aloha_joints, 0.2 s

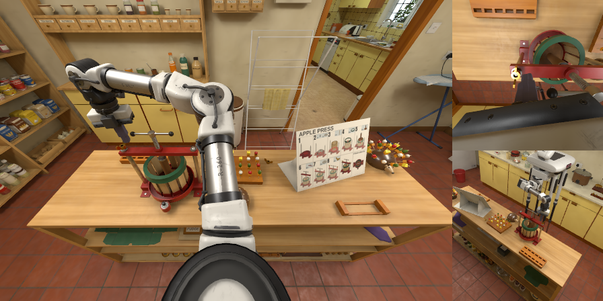R joints 1 113 -91 77 -67 94 62, 684 371 311, 0 0 -100, 25 -97 0, 0. Torso joints 672. Base. Head 0 44. Camera 252 0 667, 72 0 -69, 0 -100 0
[0.020, 1.979, -1.587, 1.352, -1.167, 1.639, 1.089, 0.00, 0.672, 0.000, 0.000, 0.000, 0.000, 0.768]

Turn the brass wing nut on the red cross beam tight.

[0.032, 1.974, -1.589, 1.381, -1.169, 1.626, 1.103, 0.00, 0.672, 0.000, 0.000, 0.000, 0.000, 0.768]
